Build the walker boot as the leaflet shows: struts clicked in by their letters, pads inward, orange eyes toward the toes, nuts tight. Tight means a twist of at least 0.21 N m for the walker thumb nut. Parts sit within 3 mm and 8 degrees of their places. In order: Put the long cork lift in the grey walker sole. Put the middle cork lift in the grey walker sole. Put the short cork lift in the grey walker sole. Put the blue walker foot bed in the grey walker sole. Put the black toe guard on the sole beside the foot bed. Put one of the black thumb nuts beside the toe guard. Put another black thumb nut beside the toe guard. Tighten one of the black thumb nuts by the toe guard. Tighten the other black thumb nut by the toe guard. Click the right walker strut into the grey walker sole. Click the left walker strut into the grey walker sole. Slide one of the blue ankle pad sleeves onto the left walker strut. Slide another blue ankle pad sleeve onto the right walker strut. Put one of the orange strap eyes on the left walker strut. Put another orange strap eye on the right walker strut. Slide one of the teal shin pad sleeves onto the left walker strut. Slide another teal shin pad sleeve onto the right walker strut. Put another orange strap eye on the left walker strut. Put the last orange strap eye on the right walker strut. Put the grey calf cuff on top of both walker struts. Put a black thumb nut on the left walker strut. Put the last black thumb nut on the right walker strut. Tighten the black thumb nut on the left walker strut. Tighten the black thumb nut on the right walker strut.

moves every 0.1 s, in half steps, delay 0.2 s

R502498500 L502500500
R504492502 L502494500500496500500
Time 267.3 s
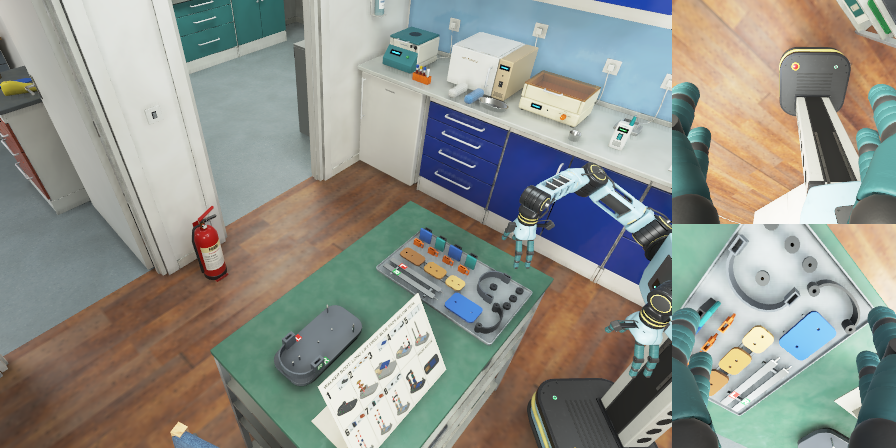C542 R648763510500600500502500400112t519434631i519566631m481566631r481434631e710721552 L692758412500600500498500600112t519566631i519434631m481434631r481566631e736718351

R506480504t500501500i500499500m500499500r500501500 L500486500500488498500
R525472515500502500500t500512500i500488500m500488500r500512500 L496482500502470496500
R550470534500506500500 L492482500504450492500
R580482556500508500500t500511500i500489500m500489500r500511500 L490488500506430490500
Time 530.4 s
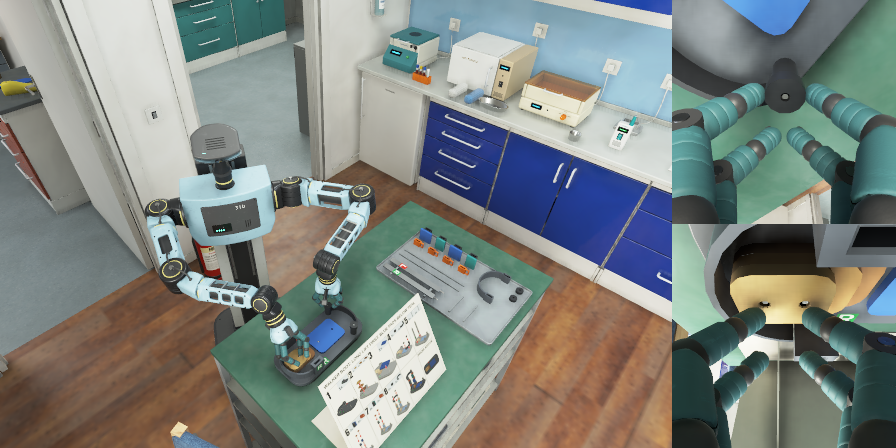C542 R467808435544581461566500575024t519480631i519520631m481520631r481480631e370763481 L490807491501599511401500512026t518522632i519479631m481491631r481509631e520746555

Ri500503501 Lt500488496i500515495m500514493r500487493
Rt501498500 Lt500479491i500529487m500526483r500474483
Lt500474488i500536480m500534475r500467475
L498498500500502500500m500532476
L500498498500514500500r500469477
L504498498500528500500
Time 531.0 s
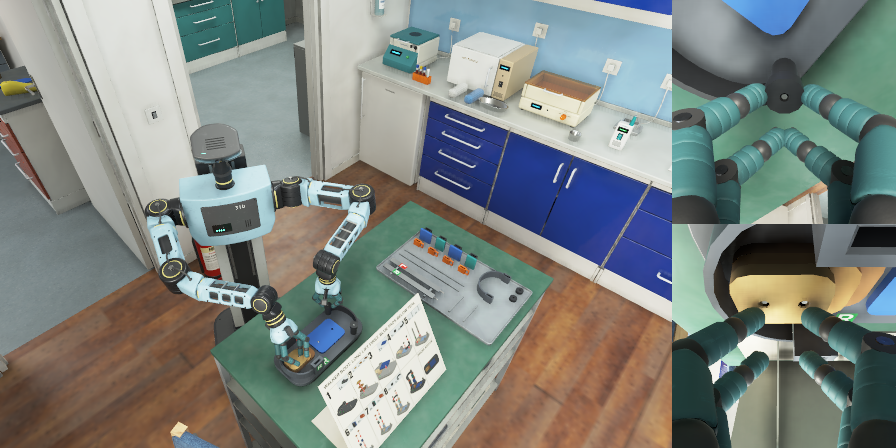C542 R467807435544581461566500575024t519479631i519520631m481520631r481480631e370763481 L490807491501599511401500512020t518518630i519482630m481496630r481505630e520746555

Ri500504501 L506500498500540500500
Rt500499501 L506500498500546500500
L504500496500548500500
L504498496500548500500
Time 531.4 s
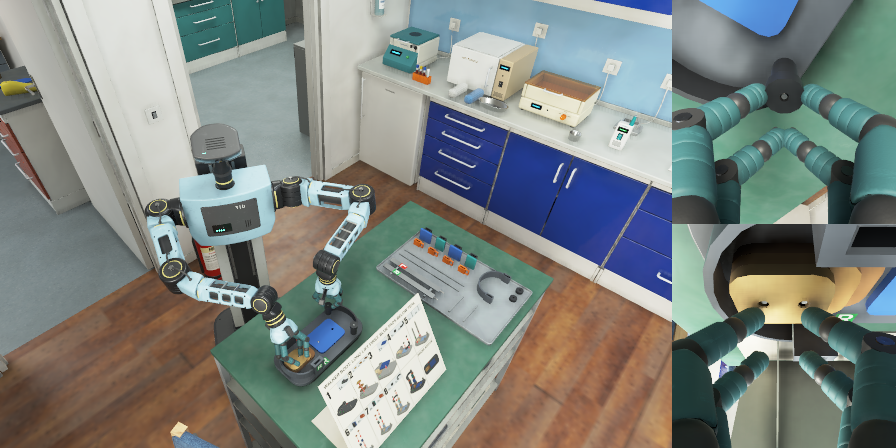C542 R467808435544581461566500575024t519480631i519520631m481520631r481480631e370763481 L491807491503599510404500527020t519518630i519482630m481496630r481505630e520746555

L504498496500548500500
L504500496500548500500
L504500494500548500500
L504500494500548500500
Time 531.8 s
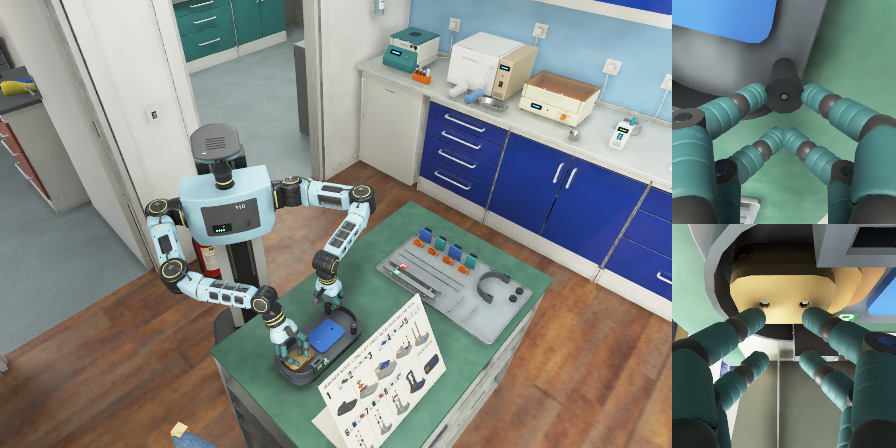C542 R467808435544581461567500575024t518480631i519520631m481520631r481480631e370763481 L492807490505599509415500552020t519518630i519482630m481496630r481505630e520746555

L504498494500548500500
L504498494500546500500e500492502
L502498496500532500500
L500500496500518500500
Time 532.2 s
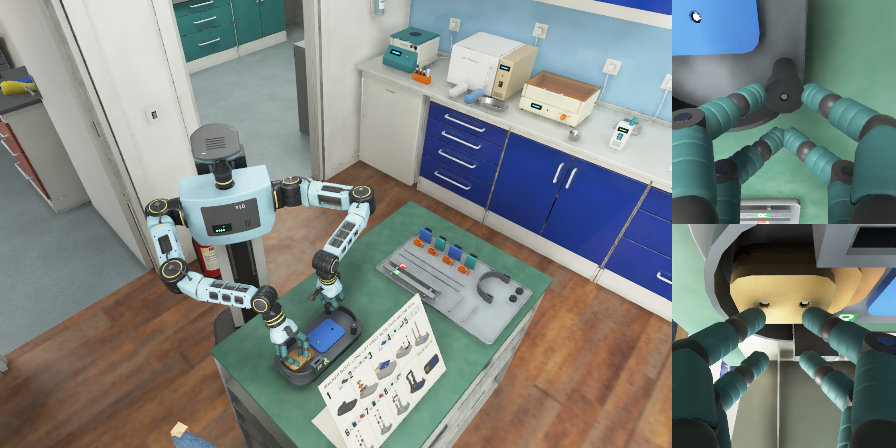C542 R467808435544581461567500575024t518480631i519520631m481520631r481480631e370763481 L493807489508599507434500575020t519518630i519482630m481496630r481505630e520746555

hold
Rt501498500
hold
hold
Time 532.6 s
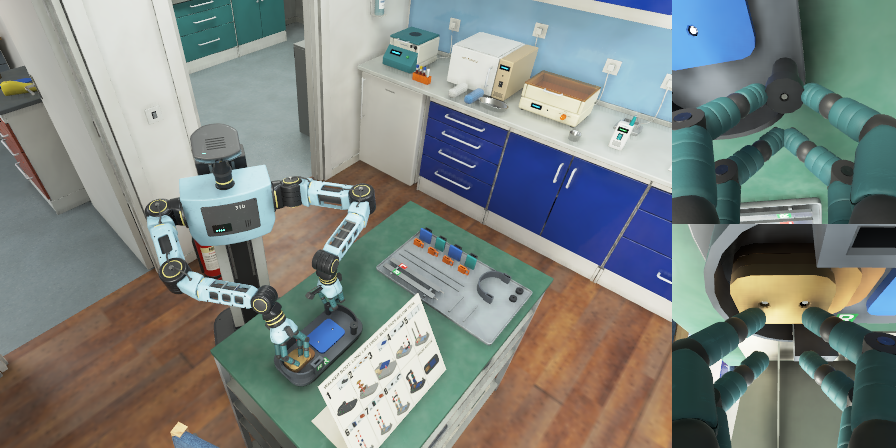C542 R467808435544581461567500575024t518480631i519520631m481520631r481480631e370763481 L493807489508599507439500580020t519518630i519482630m481496630r481505630e520745555

Lt500487495i500519492m500517490r500483490
Ri500504501 Lt500499500i500499500m500501500r500501500
Lt500502500i500498500m500498500r500502500
Lt500504500i500496500m500496500r500504500
Rt501499501 Lt499510500i500490500m500484500r500515500
Lt499511500i500490500m500481500r500517500
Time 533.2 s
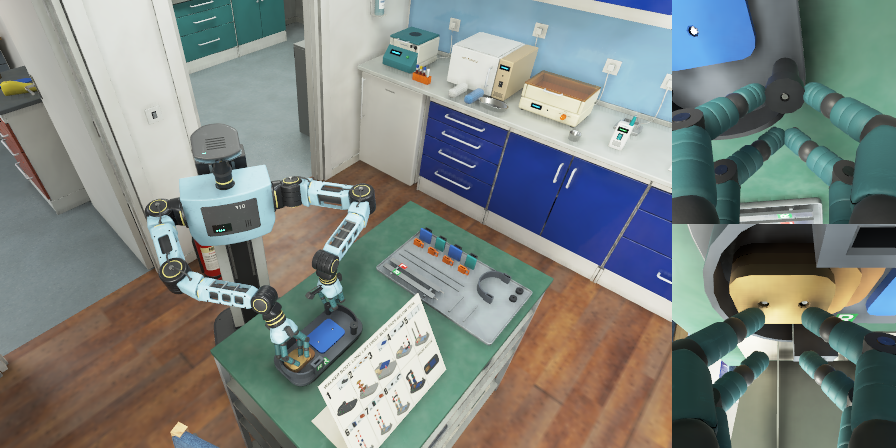C542 R467808435544581461566500575024t519480631i519520631m481520631r481480631e370763481 L493807489508599507440500580024t520520631i519480631m481494631r481507630e520745555

Lt499507501i500495501r500515501
Lt500499500i500500501m500490500
Li500502500r500505500
Rt500498501 Lt500496500r500503500
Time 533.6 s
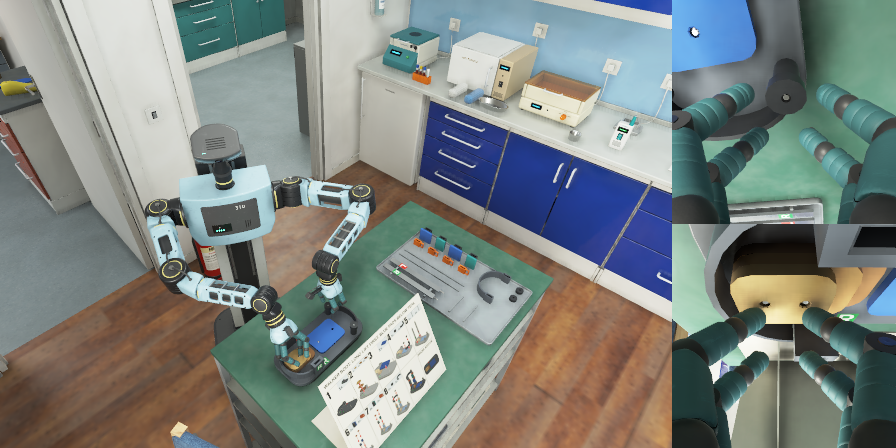C542 R467808435544581461566500575024t519480631i519520631m481520631r481480631e370763481 L493807489508599507440500580043t519531631i519471631m481477631r481523631e520745555

hold
hold
R498498500 L498486500
R498482502 L500470502t500495500i500504500m500504500r500496500
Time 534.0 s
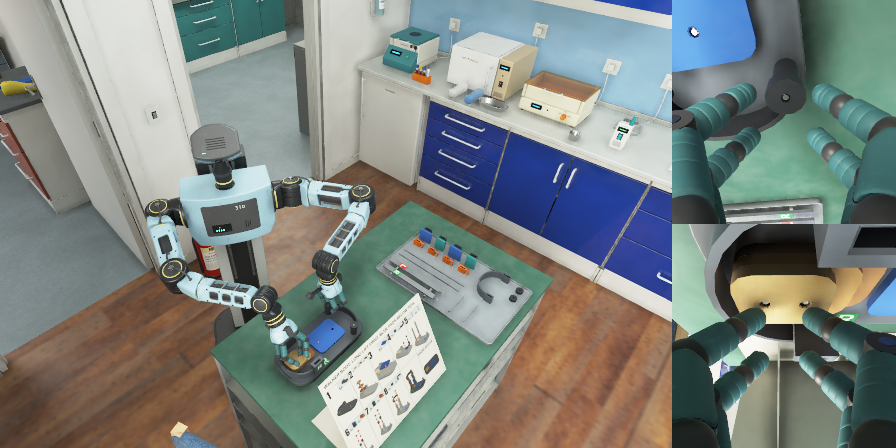C542 R467808435544581461567500575024t518480631i519520631m481520631r481480631e370763481 L493807489508599507440500580037t519527631i519473631m481474631r481526631e520745555

R496448502 L510444506498492500500
R488416505500502500500t500494500i500506500m500506500r500494500 L525430517498480500500t500495500i500504500r500496500
R455406518504506502500m500507500r500493500 L558442537498458502500t500499500i500501500m500501500r500499500
R421420530508512506500i500503499 L590470552498436502500t500495499i500507499m500507499r500493499
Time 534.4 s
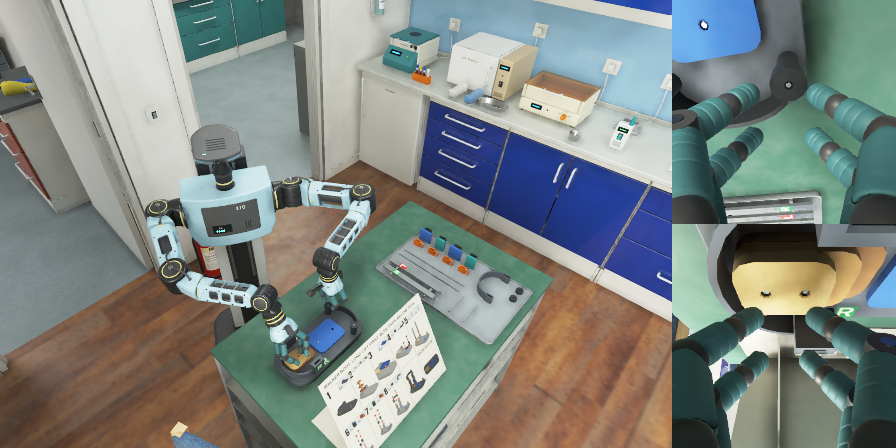C542 R467804435544581461567500575028t519479632i519523632m481520631r481480631e370762480 L494802489508599507438500579030t519522631i519476631m481477631r481524631e520745556

R390446539510516508500 L615498563496420502500t500499500i500502500m500502500r500498500
R374466544512518511500 L625514566496414502500t500495499i500507499m500506499r500493499
R366480546514520511500 L627520570496412502500t500501501i500500501m500499501r500500501
R362484548515522513500 L627522570496412500500r500501501
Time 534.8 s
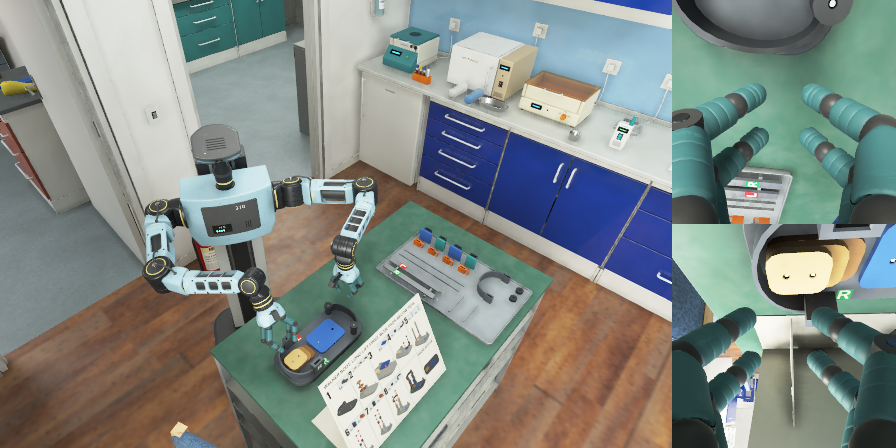C542 R455791440539583461571499570037t519474632i519527631m481526631r481474631e361757476 L509797497504600506415500553023t519519631i519480630m481481630r481520630e522745566

R362486548515522513500 L627522572496410500500i500498501
R362486548515522513500e402486499 L627524570496410498500t500501500
R362486548515520513500 L627524570496410498500i500499500
R362486548516520511500 L627524570496412496500
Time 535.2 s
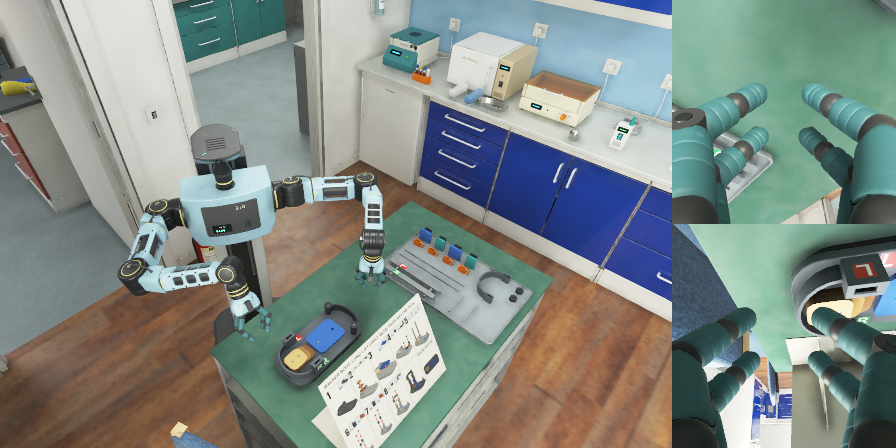C542 R430788448529588463580499560037t519473632i519527631m481527631r481473631e339755474 L532801510499600504400499499023t519520631i519480631m481480631r481520631e523751583

R362486548516520511500 L627524570496412496500
R362488548516522511500 L623526568496414496500
R364488548518522511500 L609536561496424496500
R364488548518522511500 L588546548498438496500
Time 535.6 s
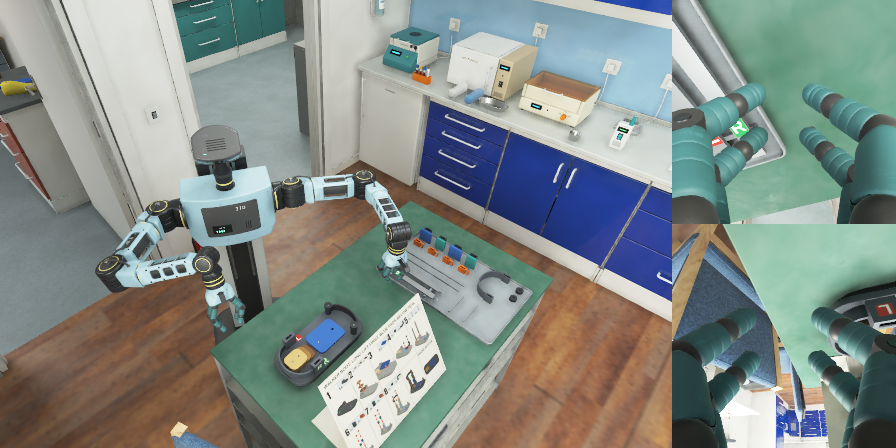C542 R411786454522592466585499552037t519473632i519527631m481527631r481473631e326754475 L551805519498600502410499457024t519520631i519480631m481480631r481520631e522754589

R364486548518522509500 L559550533498460496500
R362486548518522509500 L531544519500478496500
R360486548518522509500 L512530509500490496500
R360486548518522509500
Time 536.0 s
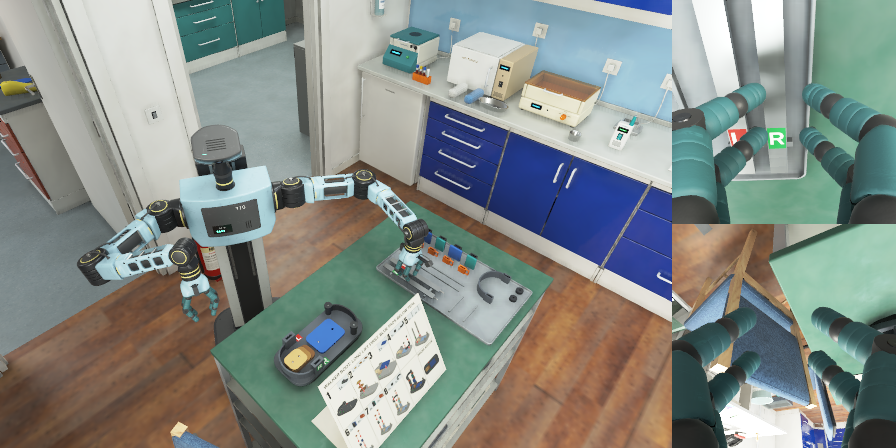C542 R386784463513595473592499540037t519473632i519527631m481527631r481473631e306753484 L565813527498600500430499429024t519520631i519480631m481480631r481520631e522755590

R362486548518520507500e404486592 L500504502
R362486548518520507500e407484604
R362486548518522507500
R362486550518522505500
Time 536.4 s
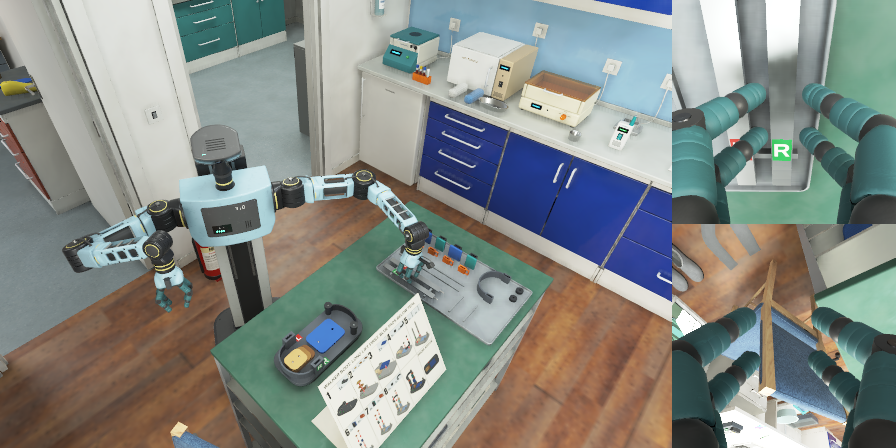C542 R364782470507598480596499529037t519473632i519527631m481527631r481473631e289752498 L566815527499600500431500428024t519520631i519480631m481480631r481520631e522754590

R364486548518522505500
R364486548518520505500
R362488548518520505500
R364490548518522505500
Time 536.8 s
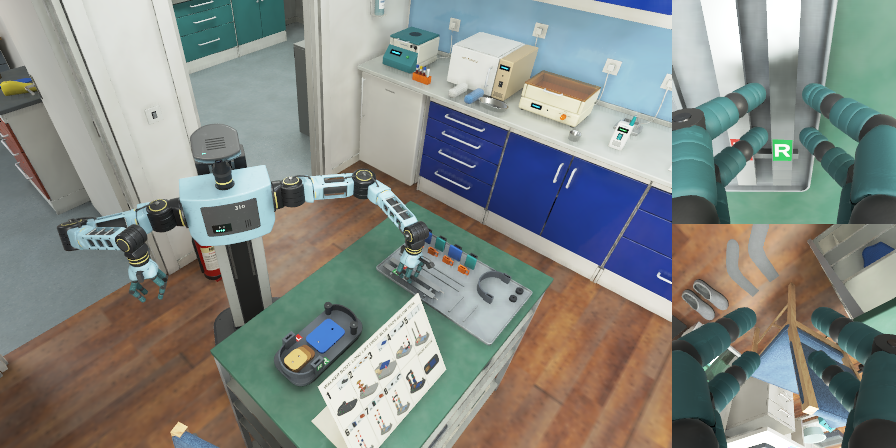C542 R344780477504599488598499519037t519473632i519527631m481527631r481473631e279750514 L566815528500600500431500428024t519520631i519480631m481480631r481520631e522754590

R374504546518520503500
R392520539514518503500
R425534529510512502500
R455536516
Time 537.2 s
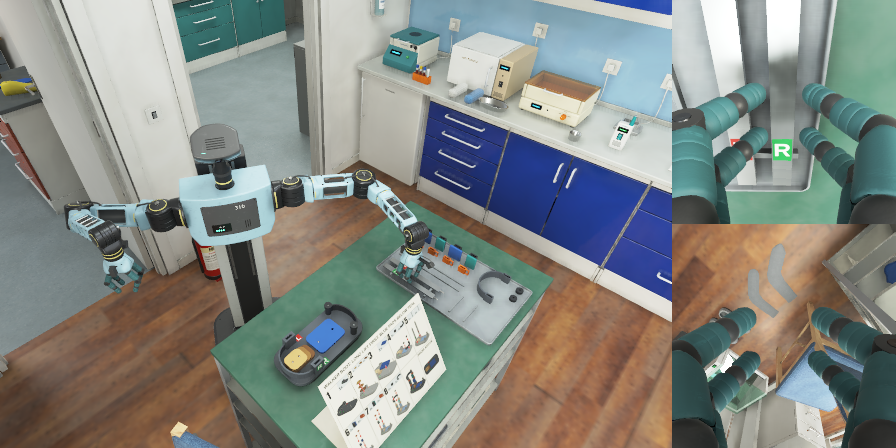C542 R323779484502600497600499507037t519473632i519527631m481527631r481473631e273749537 L566815528500600500431500428024t519520631i519480631m481480631r481520631e522754590

R480526507
R492514504
hold
hold
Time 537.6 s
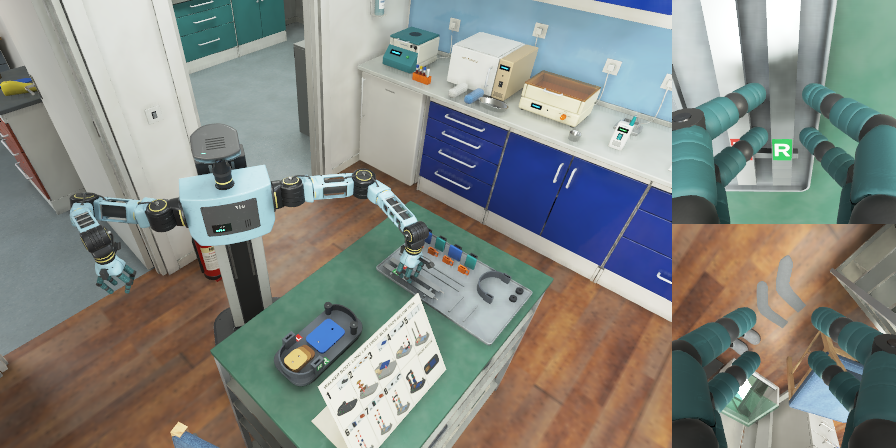C542 R315784487500600500600500503037t519473632i519527631m481527631r481473631e273749548 L566815527500600500431500428024t519520631i519480631m481480631r481520631e522754590

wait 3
L498498504
R500500500
hold
hold
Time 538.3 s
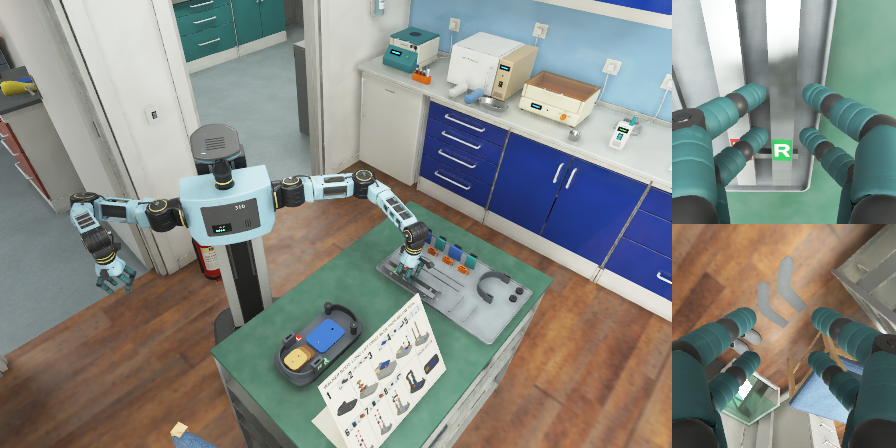C542 R315784487500600500600500503037t519473632i519527631m481527631r481473631e273748548 L566815528500600500431500428024t519520631i519480631m481480631r481520631e522754590

R498500502
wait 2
L500504502
L500514502
L498526502
L498536502
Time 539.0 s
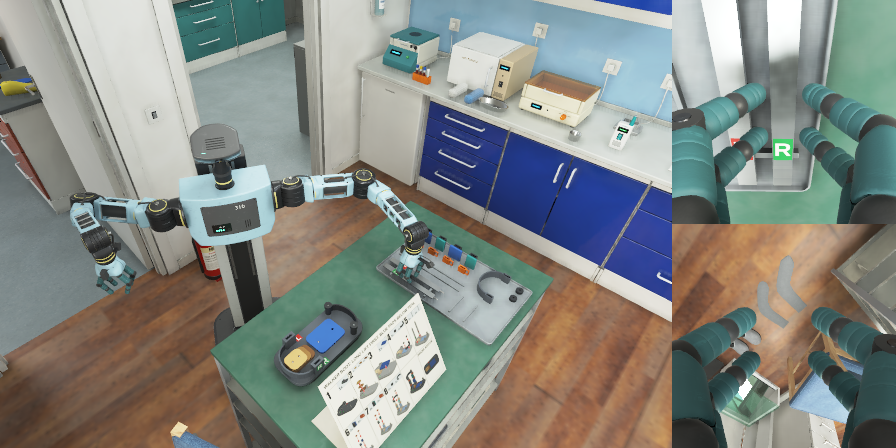C542 R316784487500600500600500503037t519473632i519527631m481527631r481473631e273748548 L566815528500600500431500428024t519520631i519480631m481480631r481520631e522754590

L498534502
L500528502
L498516502
hold
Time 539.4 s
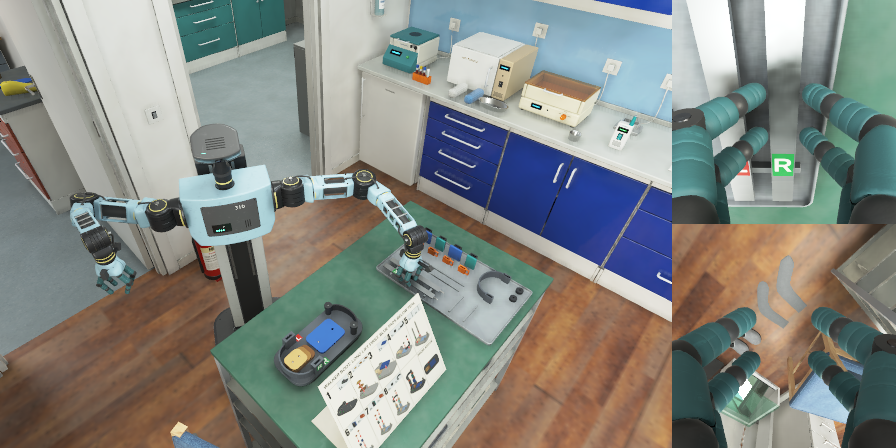C542 R316784487500600500600500503037t519473632i519527631m481527631r481473631e273748548 L566821528500600501431500428024t519520631i519480631m481480631r481520631e522754590

hold
Lt500495500i500505500m500505500r500494500
hold
Lt500495500i500505500m500505500
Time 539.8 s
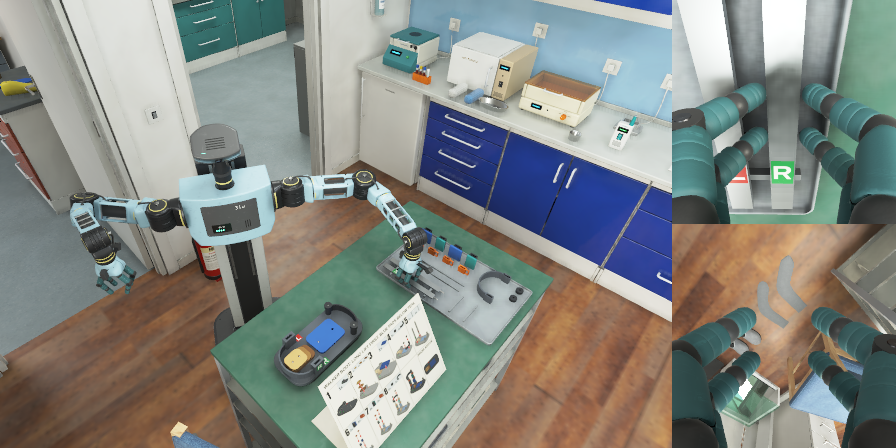C542 R315784487500600500600500503037t519473632i519527631m481527631r481473631e273748548 L565822528500600501431500428023t519519631i519480631m481480631r481520631e522755589

Lt500496499i500506498m500507498r500493498
Lt500486494i500521491m500521491r500479491
Lt500478489i500533481m500533481r500467481
Lt500476487i500536478m500536478r500464478
L500488500m500536478r500465478
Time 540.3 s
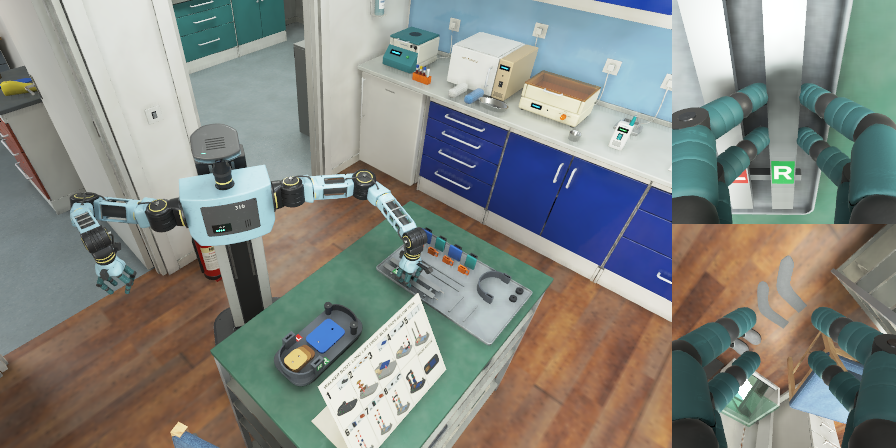C542 R316784487500600500600500503037t519473632i519527631m481527631r481473631e273748548 L566822528500600500431500428016t519515631i519483631m481483631r481516631e522755589

L498476500
L498456502i500536478
L498444502
L498442502
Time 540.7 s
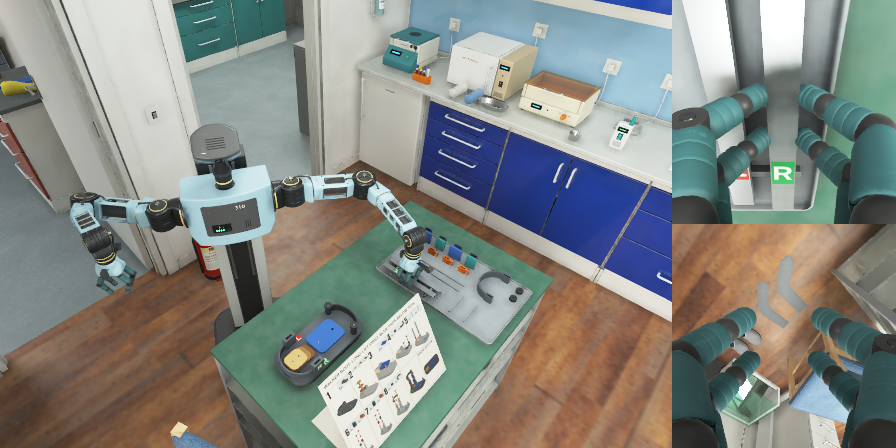C542 R316784487500600500600500503037t519473632i519527631m481527631r481473631e273748548 L566820528500600500431500428015t519515630i519483631m481484631r481515631e522754589

L500452502
L500470502
hold
hold
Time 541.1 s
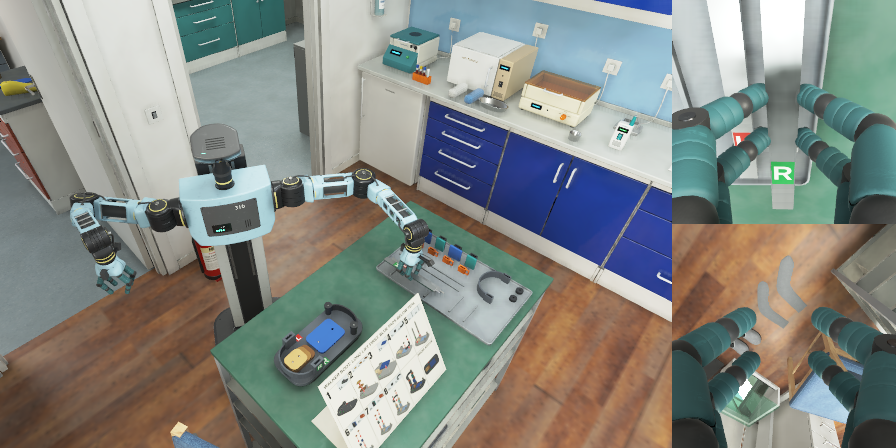C542 R316784487500600500600500503037t519473632i519527631m481527631r481473631e273748548 L566812528500600500431500428015t519515630i519483631m481484631r481515631e522754590

hold
L496486500498500498500
L492472496
L479452481492500492500
L462440462487500485500
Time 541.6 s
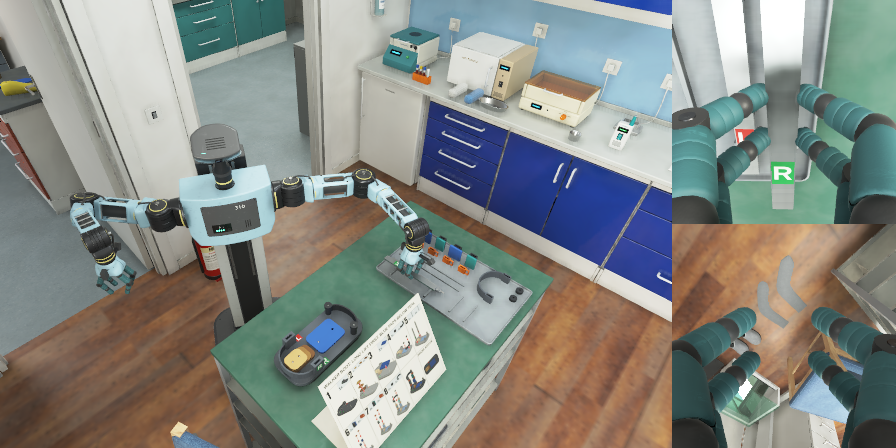C542 R316784487500600500600500503037t519473632i519527631m481527631r481473631e273748548 L566810528500600500431500428015t519515630i519483631m481484631r481515631e522754591

L439440439479500477500
L419446422473500473500
L410454410469500469500
L404458405468500466500
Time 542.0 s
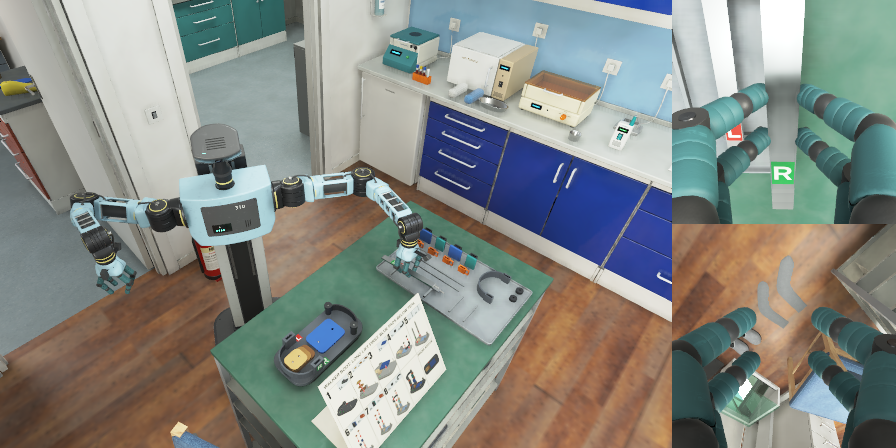C542 R316784487500600500600500503037t519473632i519527631m481527631r481473631e273748548 L561803522507600494431501428015t519515630i519483631m481484631r481515631e521753593

L404462403466500466500
L404464403466500466500
L404464401466500466500
L402464401466500466500t500478489
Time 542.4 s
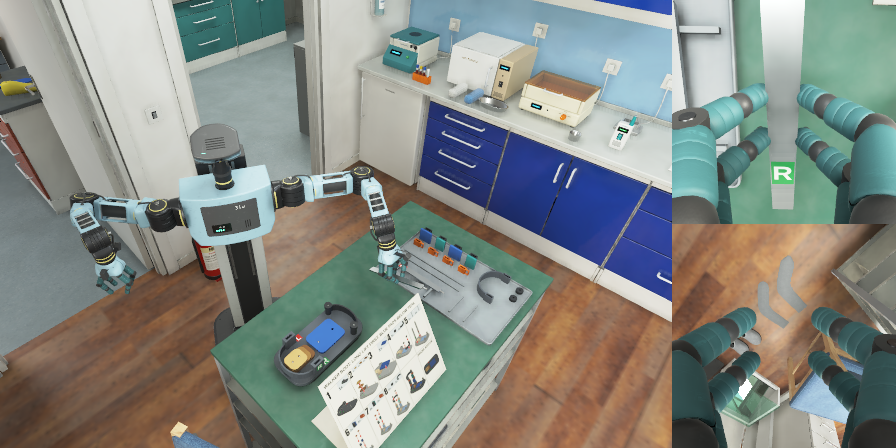C542 R315784487500600500600500503037t519473632i519527631m481527631r481473631e273748548 L545795505529593476432502427015t519515630i519483631m481484631r481515631e521753593

L402462401466500466500
L404462403466500466500
L404464403466500466500e503484402
L406464404466500466500e495482388
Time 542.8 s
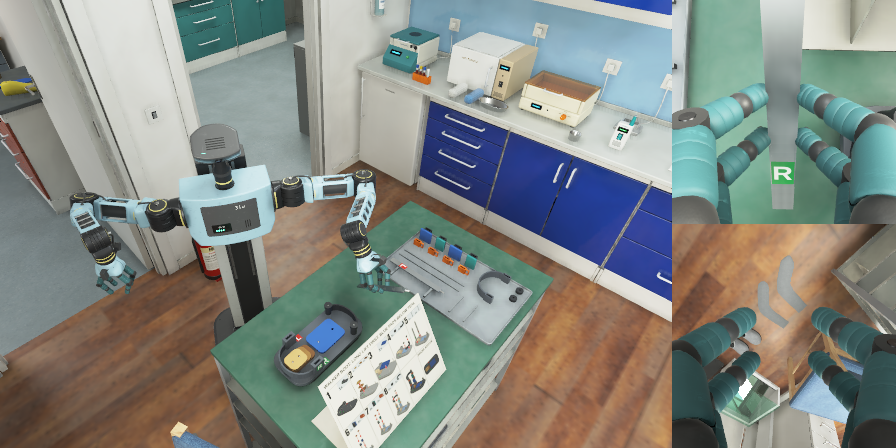C542 R315784487500600500600500503037t519473632i519527631m481527631r481473631e273748548 L530789488546579460432502426015t519515630i519483631m481484631r481515631e523752582

L404464403466500464500e486480375
L406464404466500464500
L406464404466500464500
L406464402466500464500
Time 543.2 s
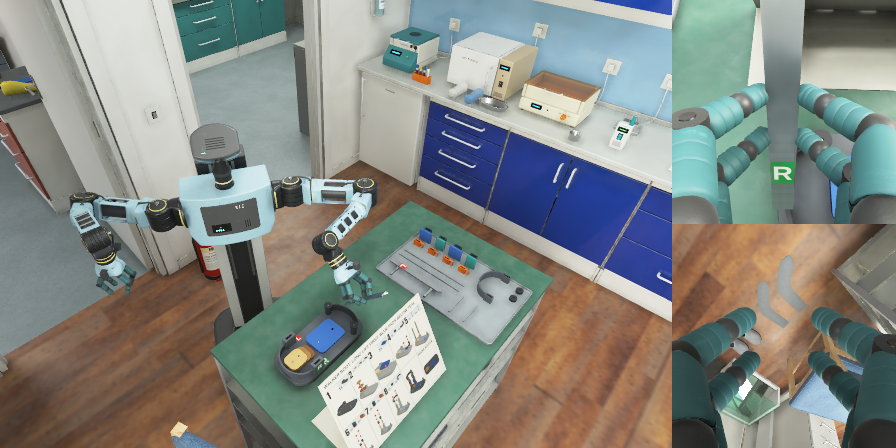C542 R315785487500600500600500503037t519473632i519527631m481527631r481473631e273749548 L515783471560560447433501426015t519515630i519483631m481484631r481515631e522749562

L404466403468500464500e438488365
L404466403468500464500e420466368
L406466404468500464500e402448373
L410470404468500464500e387444383
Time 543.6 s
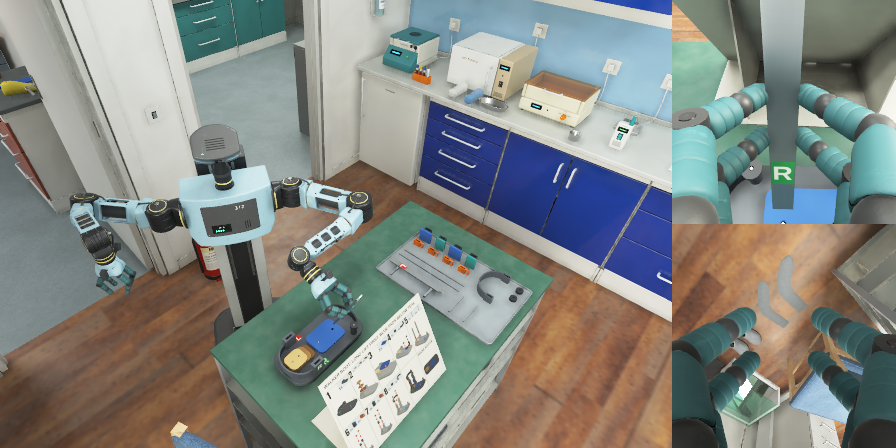C542 R315784487500600500600500503037t519473632i519527631m481527631r481473631e273748548 L501776454570536439434501425015t519515630i519483631m481484631r481515631e513747540

L418484412470500467500e381456396
L431502425473500471500e384474413
L452520450481500479500e411492440
L475526473e442500463
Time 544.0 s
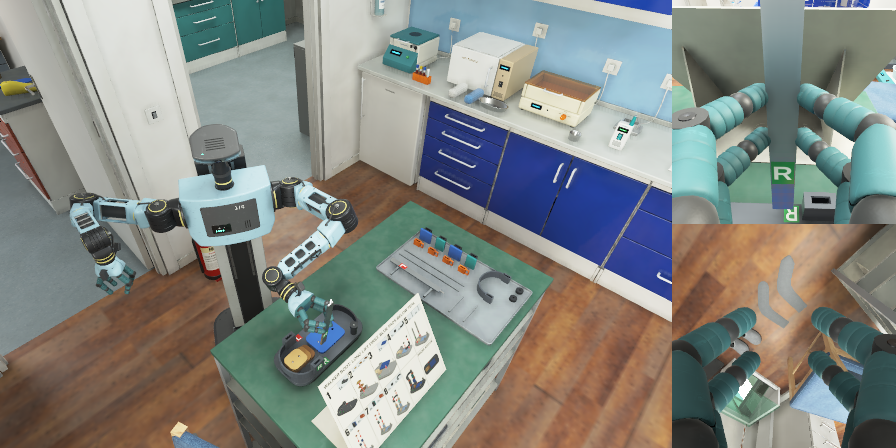C542 R315785487500600500600500503037t519473632i519527631m481527631r481473631e273749548 L488772440575513435434501425015t519515630i519483631m481484631r481515631e499740526

L492522492
Lt500479490i500536477m500536477
hold
hold
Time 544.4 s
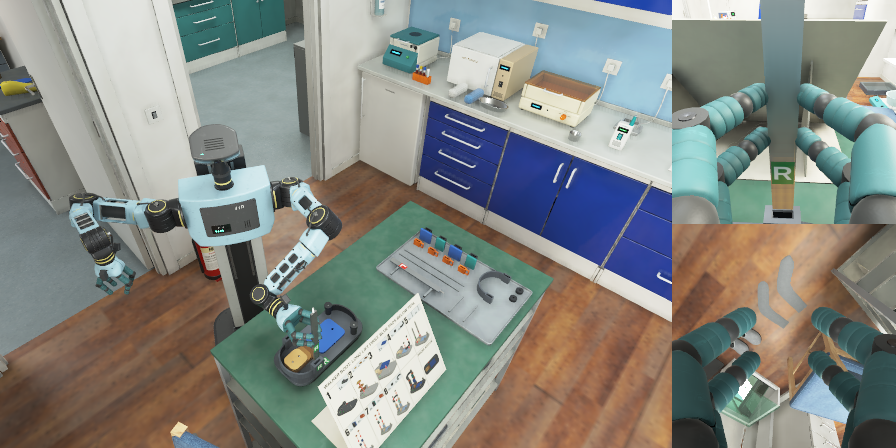C542 R315785487500600500600500503037t519473632i519527631m481527631r481473631e273748548 L481775433576501434434500424015t519515630i519483631m481484631r481515631e487739517

hold
hold
hold
L506500504
hold
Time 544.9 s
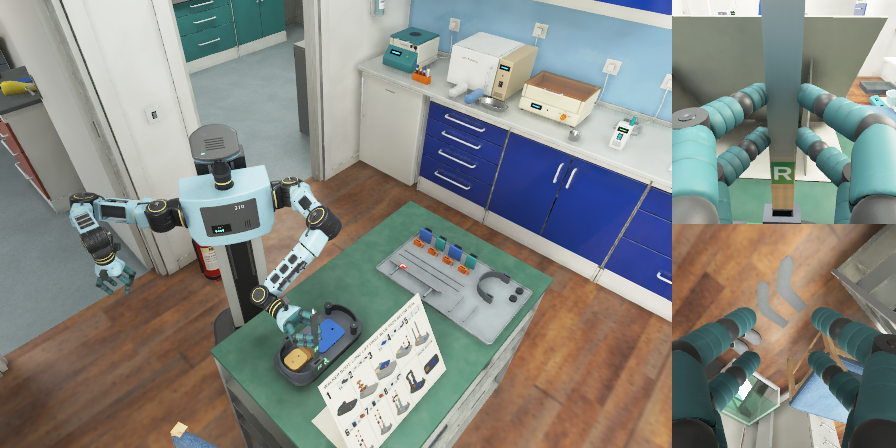C542 R315785487500600500600500503037t519473632i519527631m481527631r481473631e273748548 L481776433575501434434501425015t519515630i519484631m481484631r481515631e487739517

L506500504
hold
hold
hold
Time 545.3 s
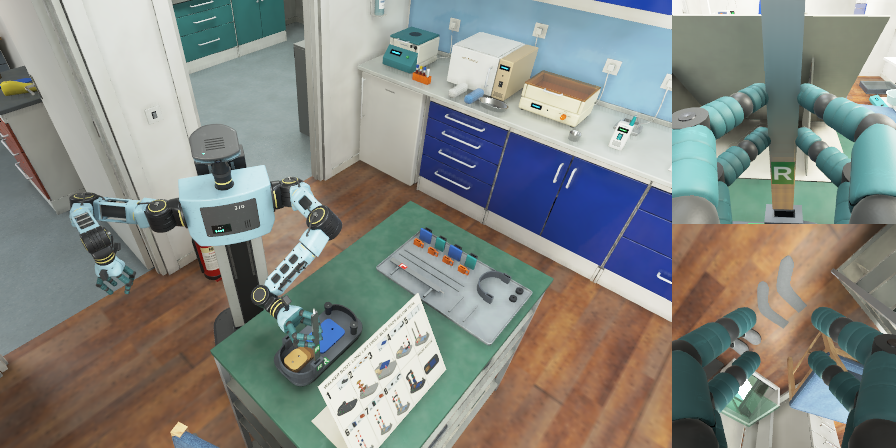C542 R315785487500600500600500503037t519473632i519527631m481527631r481473631e273748548 L482776433575501434434501425015t519515630i519484631m481484631r481515631e487739517

L500502502
L500508502498500498500e490498496
L500514502e484496493
L500516502e484496493
L500518502e486500493
L502520502
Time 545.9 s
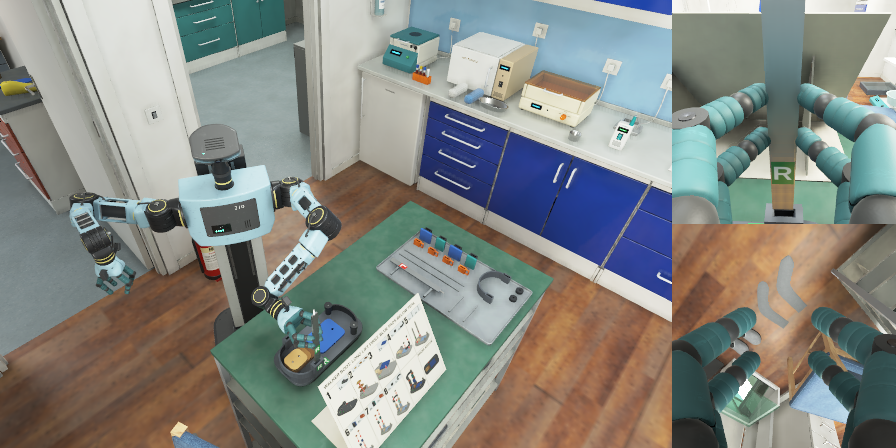C542 R315785487500600500600500503037t519473632i519527631m481527631r481473631e273748548 L482777433575500434434501425015t519515630i519484631m481484631r481515631e486739517

L502520504
L502518504
L502512504
hold
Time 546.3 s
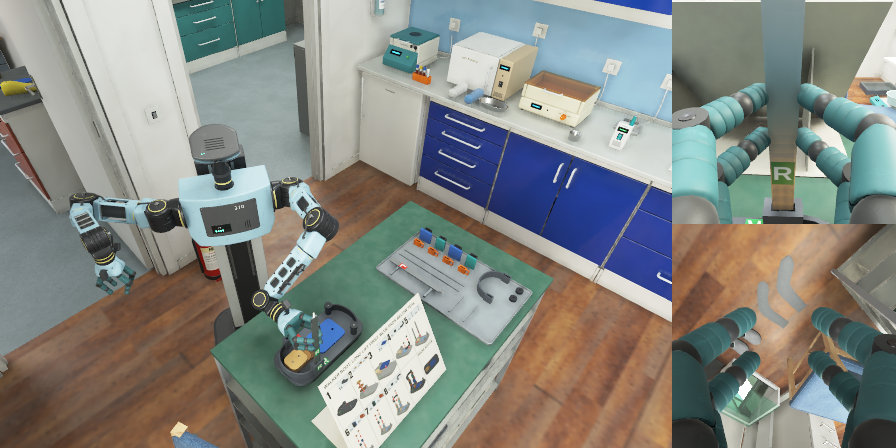C542 R315785487500600500600500503037t519473632i519527631m481527631r481473631e273749548 L481781433575500434434501425015t519515630i519484631m481484631r481515631e484740516

hold
hold
hold
L502508502
L502518502
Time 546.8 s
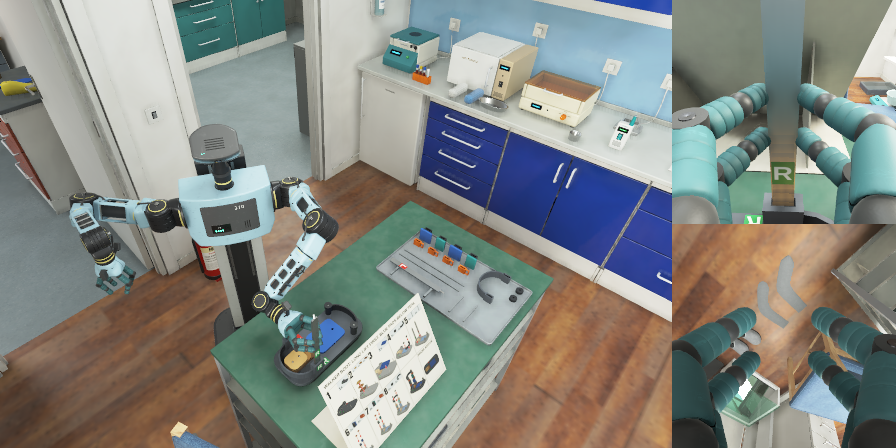C542 R315785487500600500600500503037t519473632i519527631m481527631r481473631e273749548 L481782433575500434434501425015t519515630i519484631m481484631r481515631e484741516

L502528502
L502530502
L502528502
L500524502
